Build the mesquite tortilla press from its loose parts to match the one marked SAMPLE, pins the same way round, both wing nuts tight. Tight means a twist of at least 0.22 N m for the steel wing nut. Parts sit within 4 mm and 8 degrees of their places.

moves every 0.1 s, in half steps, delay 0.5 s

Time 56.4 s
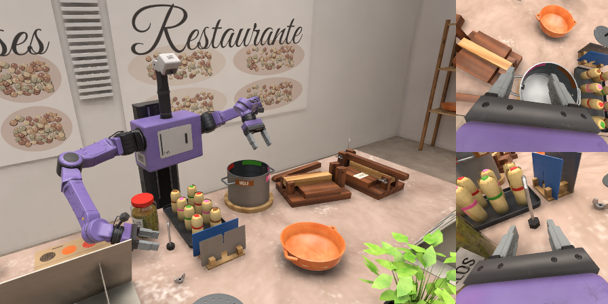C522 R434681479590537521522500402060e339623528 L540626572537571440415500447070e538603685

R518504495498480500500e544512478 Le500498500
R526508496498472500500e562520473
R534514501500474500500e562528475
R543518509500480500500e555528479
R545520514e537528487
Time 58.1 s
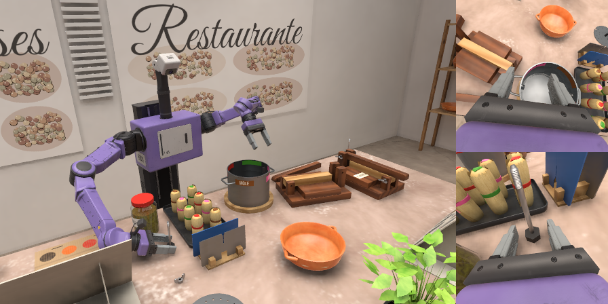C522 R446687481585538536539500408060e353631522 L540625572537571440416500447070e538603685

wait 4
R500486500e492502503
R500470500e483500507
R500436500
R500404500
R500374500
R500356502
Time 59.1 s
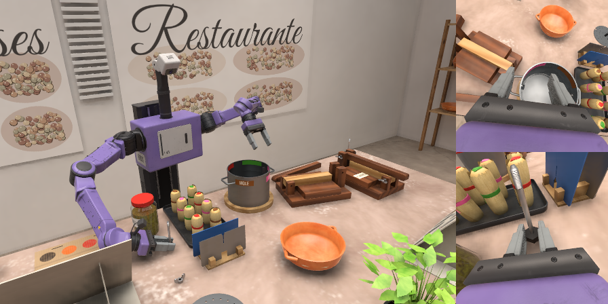C522 R446687481585538536539500408027e353631522 L540625572537571440415500447070e538603685

R505348508500502500500
R509346513500506502500
R520352526498514504500
R529356540499522508500
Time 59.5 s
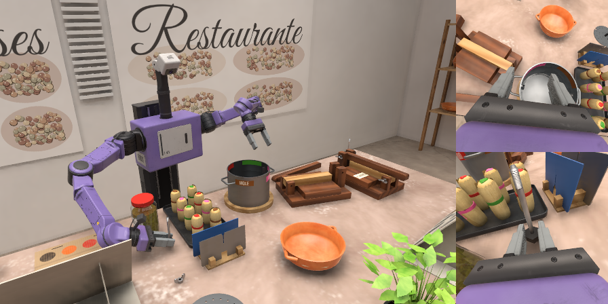C522 R446680481586538536538500408027e350629523 L540625572537571440415500447070e538603685

R538362549497528508500
R545364557497532510500
R545366561497534510500
R543368561499538512500
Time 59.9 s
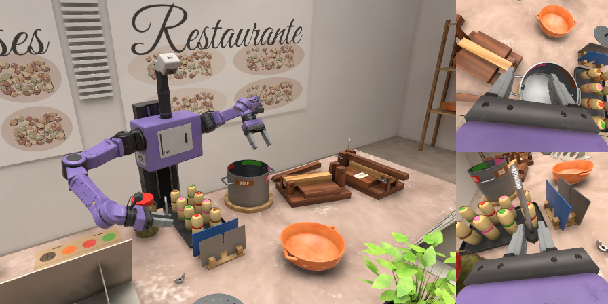C522 R447658482586538535538500407027e345623525 L540625572537571440415500447070e538603685

R539372561499542514500
R533378560499546514500
R525390554499550516500
R518408549501552516500
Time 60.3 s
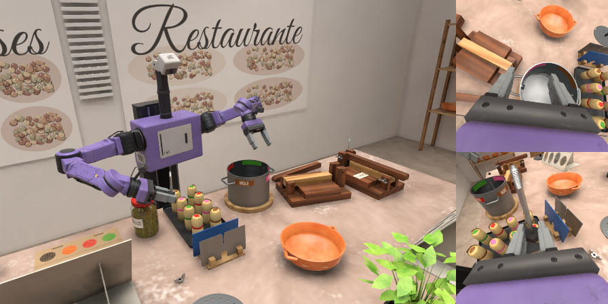C522 R453635489588543521524500403027e338617529 L540625572537571440416500447070e538603685

R511436537503554516500
R506466530503554516500
R504496520505554516500
R501522514505552518500
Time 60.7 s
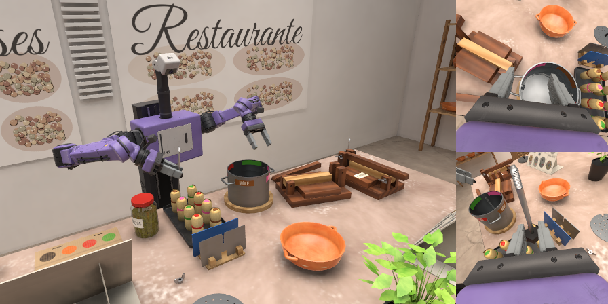C522 R459616498586550502503500400027e338610530 L540625572537571440416500447070e538603685

R499548508507552517500
R498570504507552515500
R496584502509550515500
R496588502509546513500
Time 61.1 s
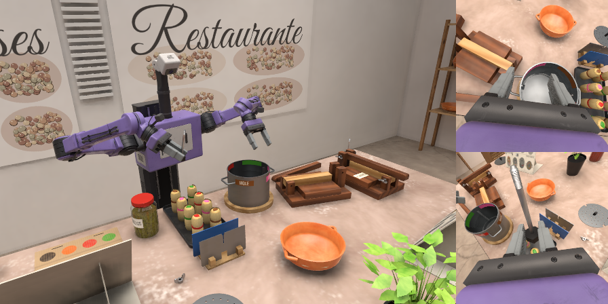C522 R461606504579558480476500403027e340603531 L540625572537571440416500447070e538603685

R496576502507536511500
R498558502505526508500
R498534500502516504500
hold
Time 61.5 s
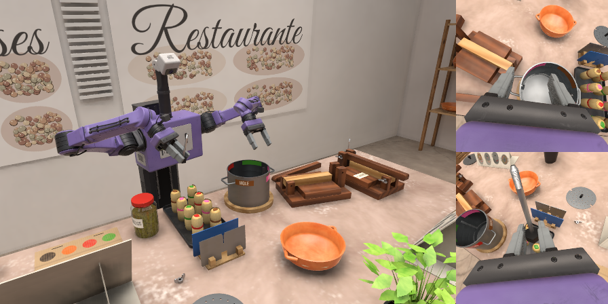C522 R461612505568564465454500411027e343599531 L540625572537571440416500447070e538603685

hold
hold
hold
hold
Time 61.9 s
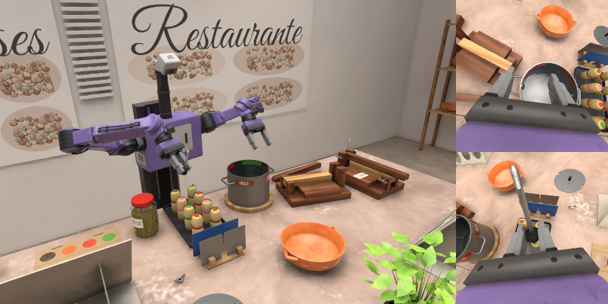C522 R460625506554570454435500424027e347597530 L540625572537571440416500447070e538603685

B500500506
B500500515
B500500528
R504498504 L502500504 B500500539
B500500549
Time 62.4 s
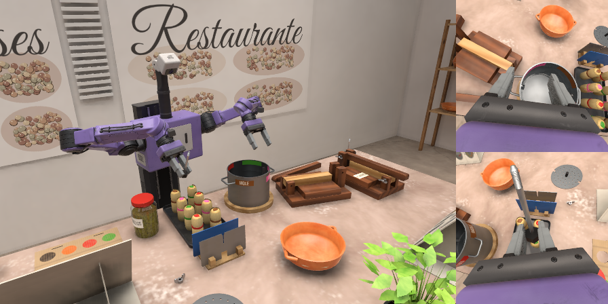C522 R460626506553571453433500425027e348597530 L540625572537571440415500447070e538603685

B500500558
B500500566
L500500502 B500500573
R502500502 B500500578
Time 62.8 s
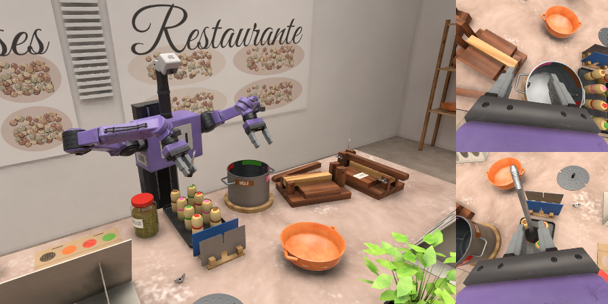C522 R467626508555571456437500422027e352597527 L543625579541571443418500442070e536603690

L500500504 B500500582
B500500584
B500500585
B500500583
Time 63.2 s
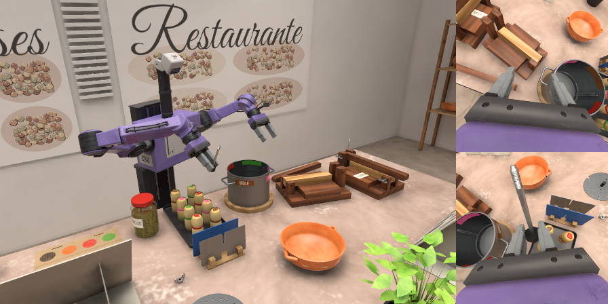C522 R493626522563571468454500411027e378596517 L554625606551571452431500427070e523603716

B500500581
B500500576
B500500571
B500500563
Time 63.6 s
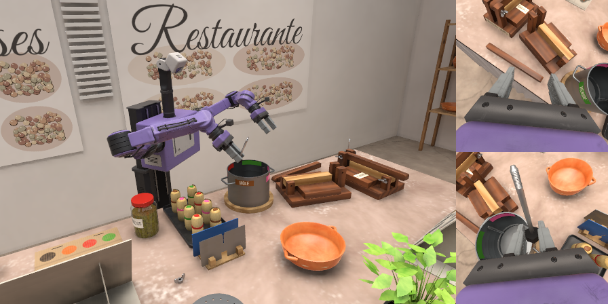C522 R517626542568571481473500404027e401596514 L558626637560571463448500415070e509603735

R498498498 B500500555
L500500498 B500500545
B500500534
R498500496 L502500496 B500500523
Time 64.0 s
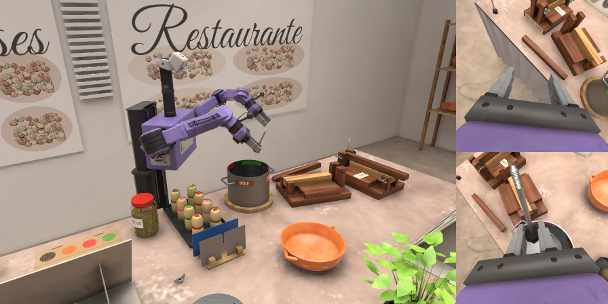C522 R537626568571571497495500400027e432596515 L556626670567571477468500405070e486603755

B500500512
L502498496
R500500496
hold
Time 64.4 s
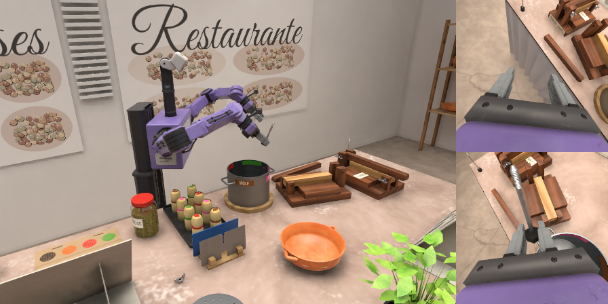C522 R547626588570571507510500401027e452596520 L551626692569571487483500402070e467603765

hold
hold
R500498502498494504500
R500496504499488508500
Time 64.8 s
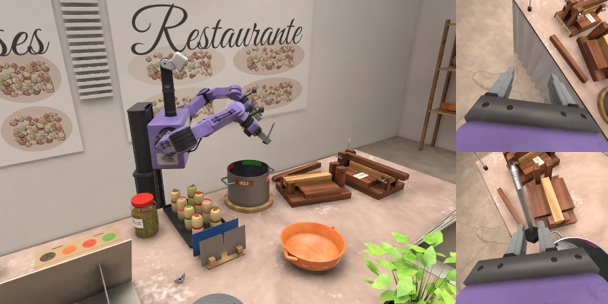C522 R549626592570571510514500401027e457597522 L549626696570571490486500401070e462603767

R501494508495478514500
R503492510496470520500
R503490512494462525500
R503490512492458527500
R501490508492456529500
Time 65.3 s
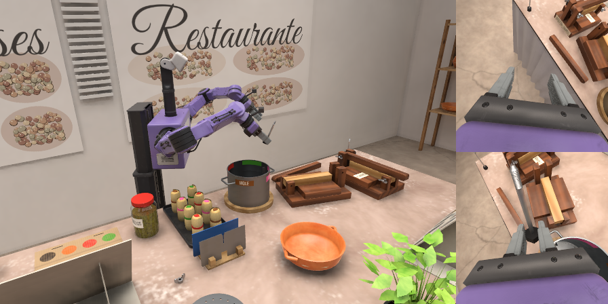C522 R549626592569571510515500401027e457597522 L549625696570571490486500401070e462603767

R500492504490456529500
R500496496490456529500
R501500490488456527500
R500502480486456525500
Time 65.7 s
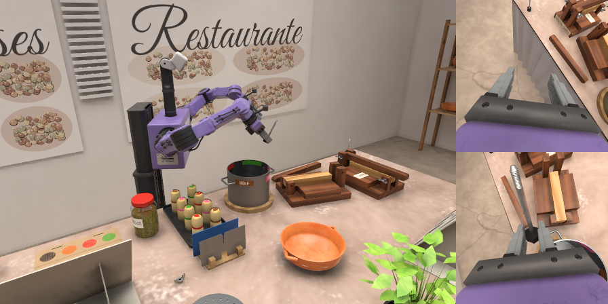C522 R549625593558579519532500405027e459595523 L549625695570571490486500401070e462603767

R500506472484456525500
R499510466482456526500
R501514458482456524500
R502518452480456524500
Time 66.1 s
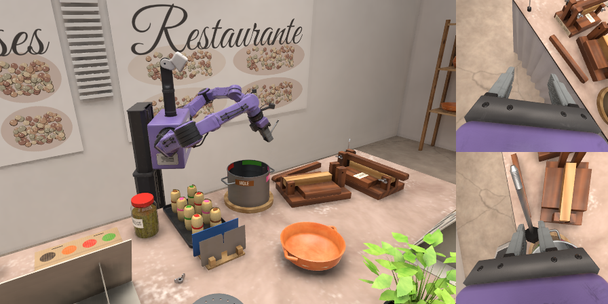C522 R549624593540588526553501415027e463593527 L549625696570571490486500401070e462603767

R506522445480456522500
R509528437478456520500
R512532431475456518500
R518538424473456516500
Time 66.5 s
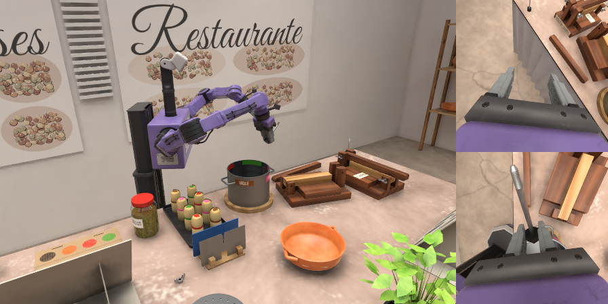C522 R549625588522594525570503429027e467590531 L549625696570571490486500401070e462603767

R521544416473458516500
R525550412473458514500
R529554407473458514500
R534556405471456512500
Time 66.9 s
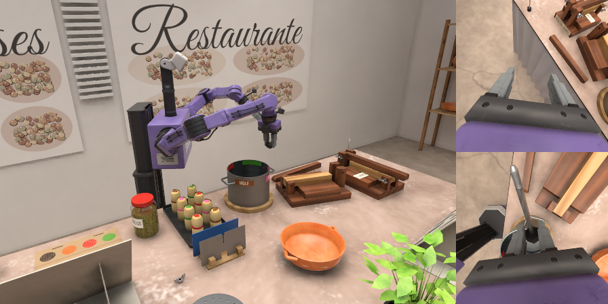C522 R550629581508598519583504444027e470589535 L549625696570571490486500401070e462603767

R540558404471456510500
R548564402470456506500
R554568399470456504500
R562572397468456503500
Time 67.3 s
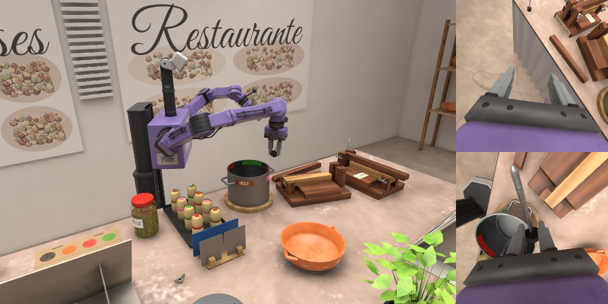C522 R553635569497600506593505463027e475588539 L549625696570571490486500401070e462603767

R570576394468456501500
R574578394468456501500
R576580395468456499500
R569578406472460498500
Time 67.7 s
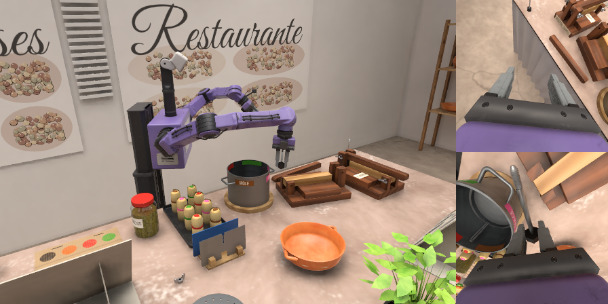C522 R559644554492599490599507484027e480590545 L549625696570571490486500401070e462603767

R558574423476466498500
R539568457482476497500
R519564490
R507552511494492498500
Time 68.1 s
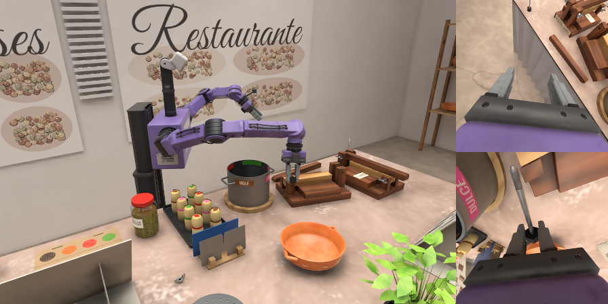C522 R571657536495596471599508508027e490600552 L549625696570571490486500401070e462603767

R499540518
R499524514
hold
hold
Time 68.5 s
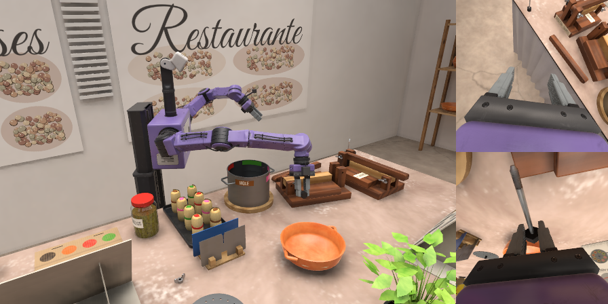C522 R578667527500592461597509521027e494609556 L550625695570571490486500401070e462603767

hold
hold
hold
R498500504502500500500
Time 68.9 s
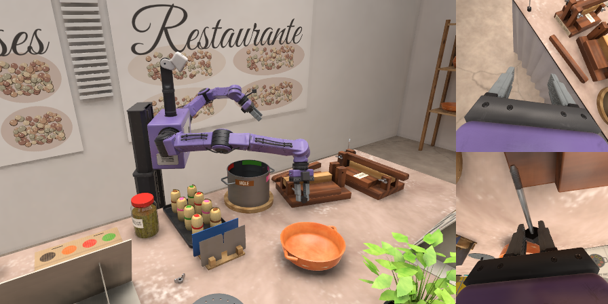C522 R578673530501591460597509523027e494611555 L549625696570571490486500401070e462603767

R497500506504502502500
R497498510
R495498512
R495498516
R495500516
R495500516
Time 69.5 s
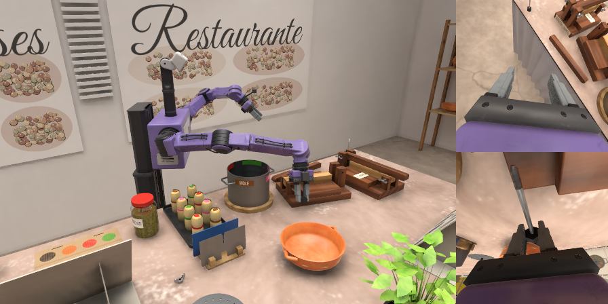C522 R578674530501592460597509524027e494611555 L550625696570571490486500401070e462603767

R497500516
R497498516
R495498518
R496500522
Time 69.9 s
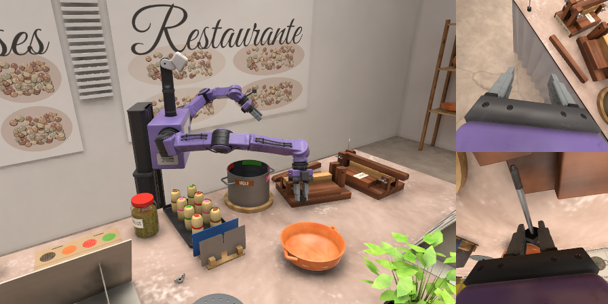C522 R577673532500592461597509523027e494610555 L550625696570571490486500401070e462603767

R500498500
hold
hold
hold
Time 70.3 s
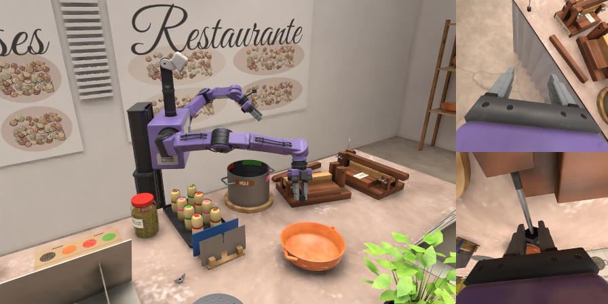C522 R577673533500592461597509523027e494609555 L550625695570571490486500401070e462603767

hold
hold
R502500498
R501502492 L500500500
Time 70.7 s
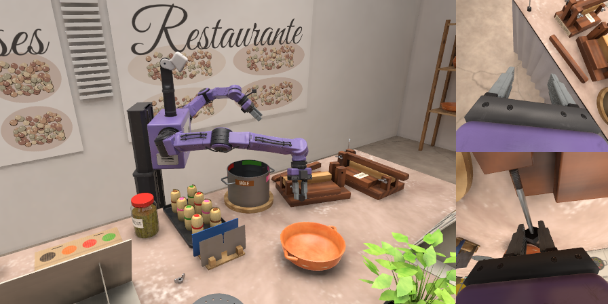C522 R577673534500592461597509523027e494610555 L549625696570571490486500401070e462603767

R499502490502502498500
R500500496
R498500506
R497498514500500500500
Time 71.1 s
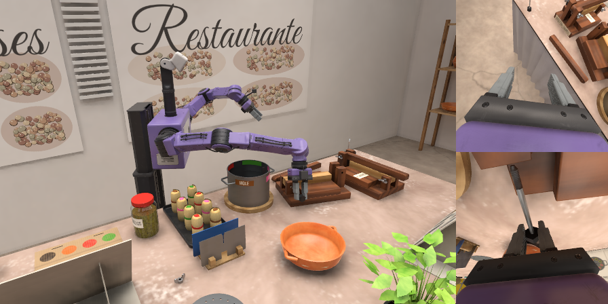C522 R577673534500592461597509523027e494610555 L549625696570571490486500401070e462603767

R495498516
R495498516
R495500516
R495500514
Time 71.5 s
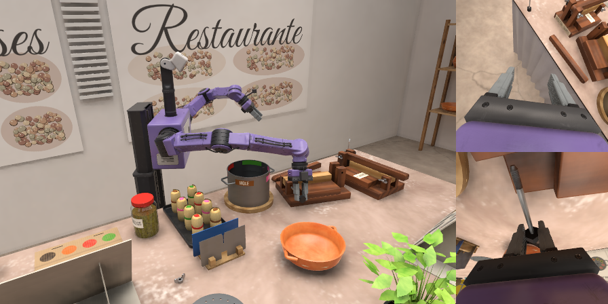C522 R577674533501593462597509522027e494610554 L550625695570571490486500401070e462603767

R495500518
R500498502500500500500
hold
R504496496500500500500
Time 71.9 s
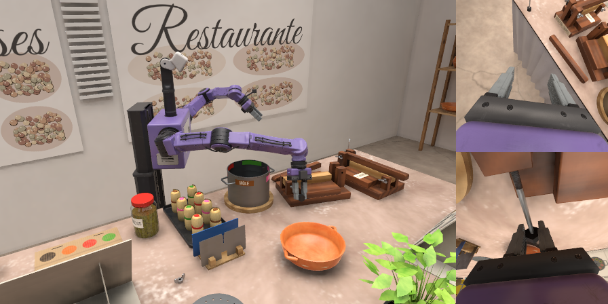C522 R577673535501592462597509522027e493609554 L550625695570571490486500401070e462603767

R502500496
hold
hold
hold
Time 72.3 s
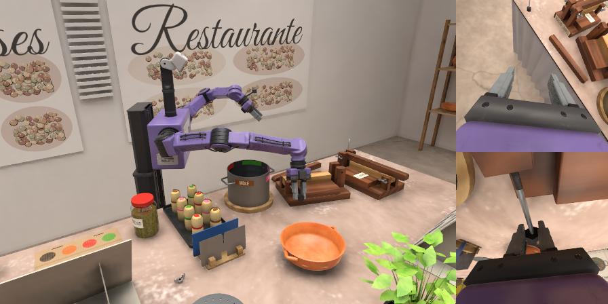C522 R576674535500592462597509522027e493608554 L550625695570571490486500401070e462603767

R498500498
R498500494500502500500
R497500492
R497498490500504500500
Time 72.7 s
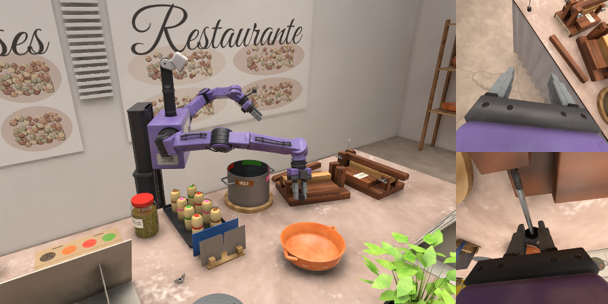C522 R577674535500592462597509522027e494609554 L550625695570571490486500401070e462603767

R498498496
R496498504
R497500510
R495500514
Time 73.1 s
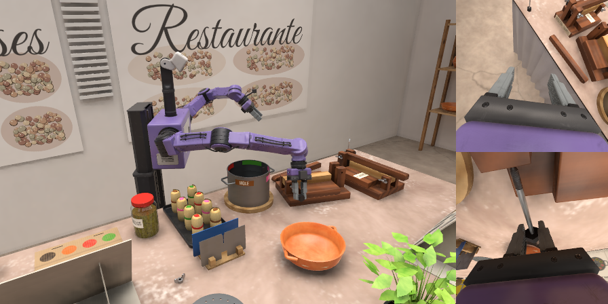C522 R576674534500592462597509522027e493609554 L550625695570571490486500401070e462603767

R495500516
R495498516
R497498516
R497500516
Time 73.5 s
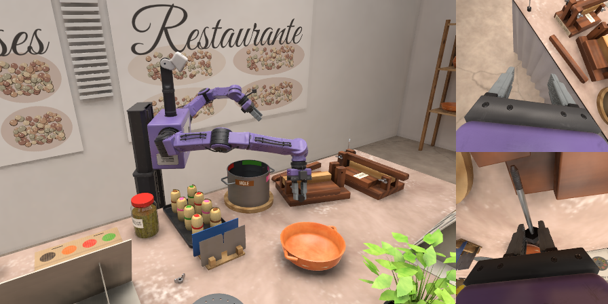C522 R576674534500592462597509520027e493609554 L550625695570571490486500401070e462603767

R497502516498500500500
R497502516
R497502516
R497500516
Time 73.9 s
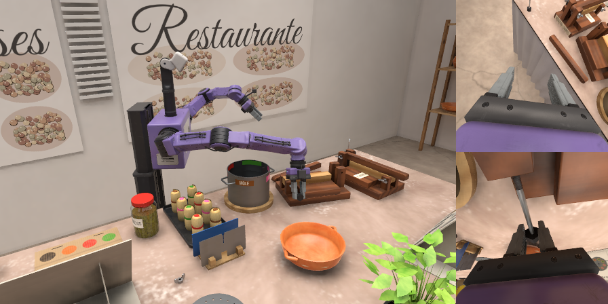C522 R575673537500593462598509520027e493608554 L549625695570571490486500401070e462603767

R497500516
R497500516
R495500516
R495500516
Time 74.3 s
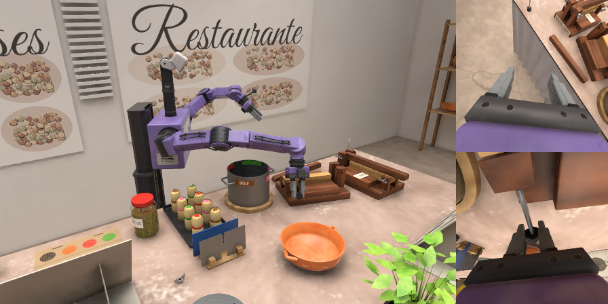C522 R575673539500592462598509520027e493607554 L549625695570571490486500401070e462603767

R495502516
R497502516
R497502516
R497502516
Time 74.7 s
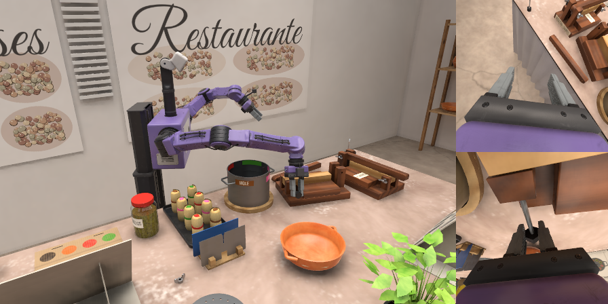C522 R574673542500592462598509520027e493606554 L549625695570571490486500401070e462603767

R497502516
R497502516
R497502516
R497502516
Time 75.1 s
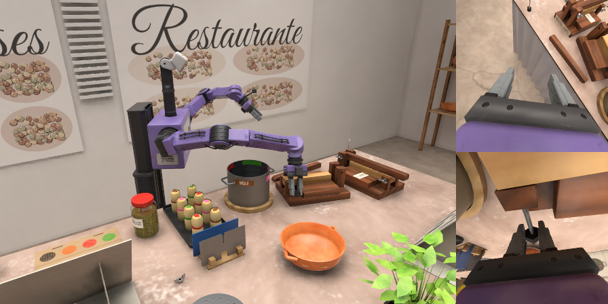C522 R574673544500592462598509520027e493606554 L549625695570571490486500401070e462603767

R497502516
R497502516
R497502514
R497502514
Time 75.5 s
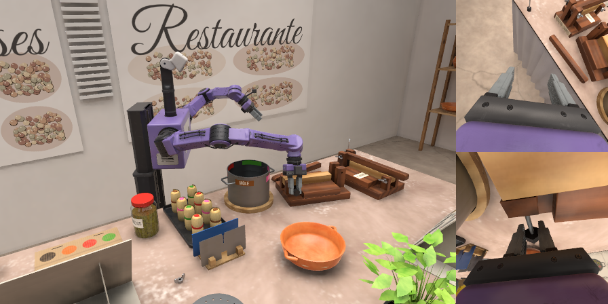C522 R573673547500592462598509520027e493605555 L549625695570571490486500401070e462603767

R495502514
R495502516
R497502514
R499502510
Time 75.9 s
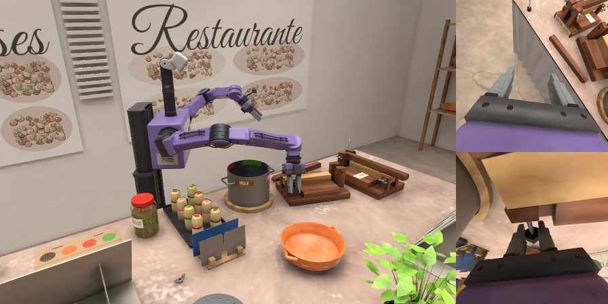C522 R573673549500592462598509520027e493605555 L549625695570571490486500401070e462603767

hold
hold
hold
R500502500500500500515
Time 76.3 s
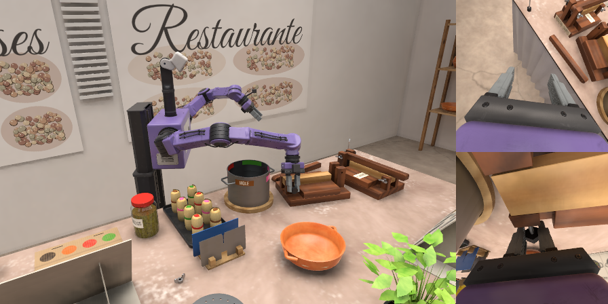C522 R572673551500592462598509520027e493604555 L549625695570571490486500401070e462603767

hold
R500502500
hold
hold
R500500498504500502500
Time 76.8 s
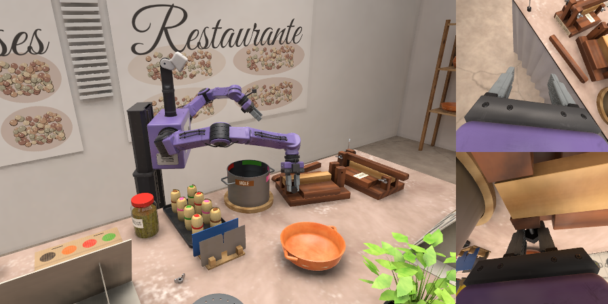C522 R572673552500592462598509520027e493604556 L549625695570571490486500401070e462603767

R502500496510502503500
R501502492522502504500
R501502490531504506500
R501502486539504507500
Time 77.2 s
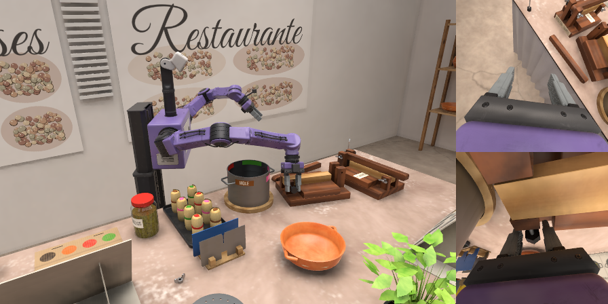C522 R572674552500592462598509520042e493604556 L550625695570571490486500401070e462603767

R501500486541504507500
R503498486541504507500
R503500488535504507500
R503498492529502506500
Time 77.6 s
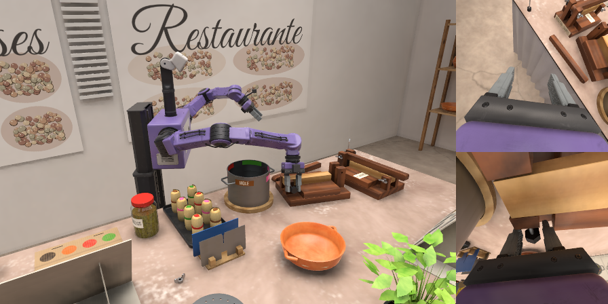C522 R573674552498594465598509520042e493605555 L550625696570571490486500401070e462603767

R502500494518502505500
hold
hold
R500500500502500500500
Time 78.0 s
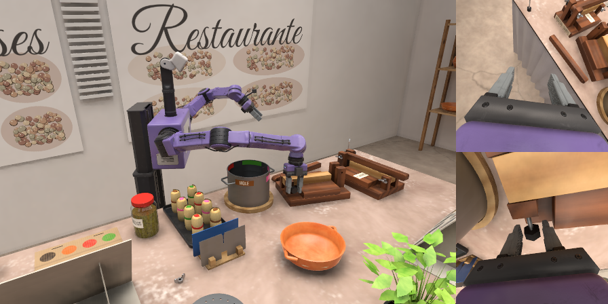C522 R573674550494599487598509520042e493609553 L550625695570571490486500401070e462603767

R500500500502500500460
R500500500502500500460
R500500500500500500472
hold
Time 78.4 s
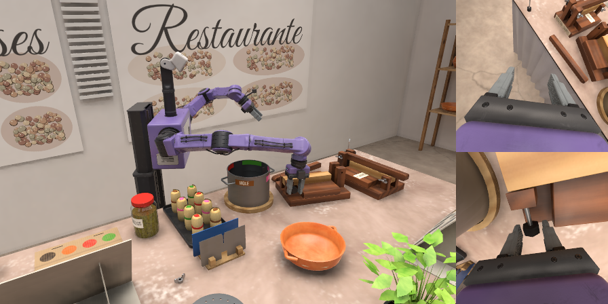C522 R573674549491600497598509520042e494612555 L550625695570571490486500401070e462603767

hold
R498500506
R497500512
R494500521
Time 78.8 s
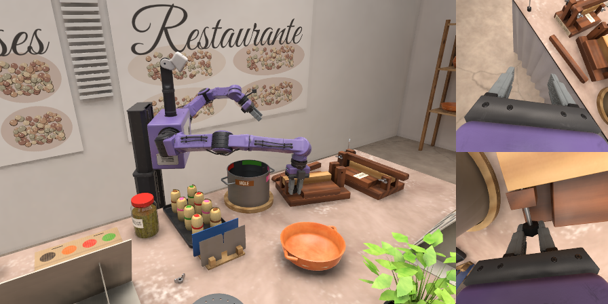C522 R573674549491600498598509520027e494612555 L550625695570571490486500401070e462603767

R494500527
R492500531
R492500531
R494500529
R494502525
hold
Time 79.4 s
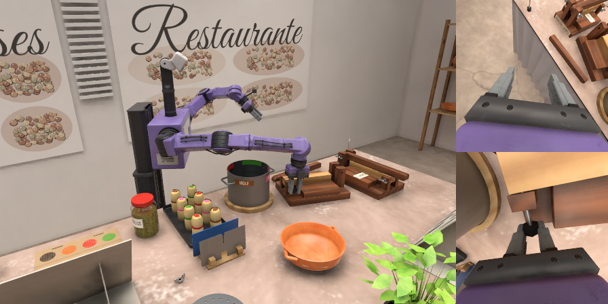C522 R573674550491600498598509520027e494612554 L549625695570571490486500401070e462603767

R499502510
hold
hold
R500502502502500500523
